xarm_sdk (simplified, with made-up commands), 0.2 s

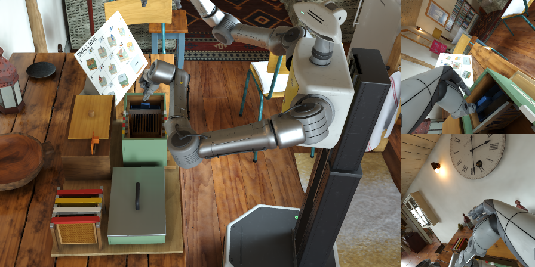R 604 -223 571, -16 92 -37, 96 23 18, 104, tips 9 -10 133, 25 112 135, 7 113 135, -11 113 131. L 661 -155 198, 37 2 -93, -16 99 -4, 11, tips 15 -31 135, 16 -70 136, 7 -47 80, -11 -44 71. Base. Camera 381 1365 1379, 2 -75 -67, -99 -9 6
right.set_servo_cartesian([604.4, -223.2, 571.0, 154.5, -65.9, 127.2])
right.set_gripper_position(850)
right.move_thumb(8.8, -10.0, 133.1)
right.move_index(24.9, 112.2, 134.9)
right.move_middle(6.5, 112.7, 135.3)
right.move_ring(-11.4, 113.1, 131.3)
left.set_servo_cartesian([660.5, -155.3, 197.8, -177.6, 21.8, -170.0])
left.set_gripper_position(90)
left.move_thumb(15.4, -31.5, 134.5)
left.move_index(16.1, -70.2, 135.9)
left.move_middle(7.0, -47.2, 79.8)
left.move_ring(-10.6, -43.5, 71.1)
base.move(0.0, 0.0, 0.0)

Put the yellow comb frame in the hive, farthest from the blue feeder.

right.set_servo_cartesian([604.5, -223.4, 570.9, 154.6, -65.8, 127.1])
right.move_thumb(8.8, -9.9, 133.1)
left.set_servo_cartesian([669.3, -123.4, 217.8, -177.7, 22.1, -170.0])
left.move_thumb(15.5, -31.5, 134.5)
left.move_index(16.0, -69.9, 135.9)
left.move_middle(6.8, -47.4, 79.8)
left.move_ring(-10.5, -43.7, 70.7)
base.move(-0.1, 0.2, 0.0)
